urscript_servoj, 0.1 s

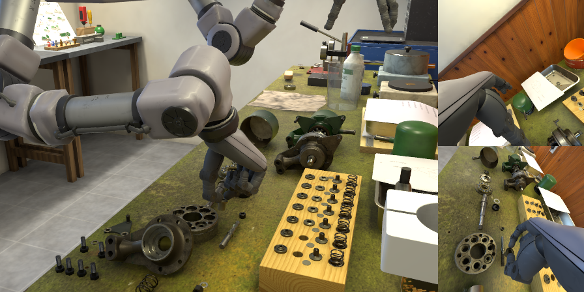R joints 3 37 97 -122 87 127, 397 -306 71, -15 -18 -97, 49 84 -23, 2, tips 15 36 108, 22 62 109, 5 44 66, -12 42 59, -27 39 53. L joints 36 -18 114 161 112 172, 549 72 321, 0 0 -100, -100 0 0, 96, tips 15 12 123, 26 -105 124, 5 -106 125, -16 -106 122, -40 -102 103. Torso joints 778. Base. Camera 620 -889 405, -34 87 -35, 93 37 0
servoj([0.0604, 0.6427, 1.6958, -2.1364, 1.5152, 2.2108]) # right
rq_move(249) # right
set_thumb([0.015, 0.036, 0.108]) # right
set_index([0.022, 0.062, 0.109]) # right
set_middle([0.005, 0.044, 0.066]) # right
set_ring([-0.012, 0.042, 0.059]) # right
set_little([-0.027, 0.039, 0.053]) # right
servoj([0.6250, -0.3063, 1.9976, 2.8120, 1.9584, 3.0084]) # left
rq_move(0) # left
set_thumb([0.015, 0.012, 0.123]) # left
set_index([0.026, -0.105, 0.124]) # left
set_middle([0.005, -0.106, 0.125]) # left
set_ring([-0.016, -0.106, 0.122]) # left
set_little([-0.040, -0.102, 0.103]) # left
set_torso([0.778])
set_base([0.000, 0.000, 0.0000])

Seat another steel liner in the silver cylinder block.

servoj([0.0248, 0.6210, 1.7228, -2.2154, 1.5093, 2.2987]) # right
rq_move(254) # right
set_thumb([0.017, 0.048, 0.102]) # right
set_index([0.021, 0.051, 0.103]) # right
set_middle([0.005, 0.045, 0.064]) # right
set_ring([-0.012, 0.043, 0.057]) # right
set_little([-0.027, 0.040, 0.052]) # right
servoj([0.6245, -0.3077, 1.9980, 2.8100, 1.9564, 3.0072]) # left
